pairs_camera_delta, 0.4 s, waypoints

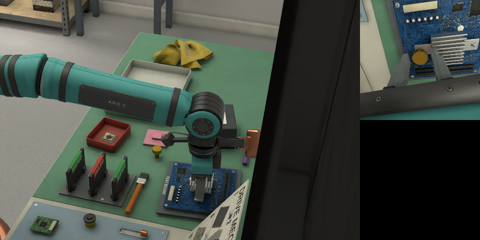R 49 167 1430, -3 80 60, 4 -60 80, 37. Camera 1056, 3 -80 -60

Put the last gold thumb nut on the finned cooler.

position x=-25 y=-49 z=+19 rotation rx=+0.7 ry=-16.2 rz=-12.1
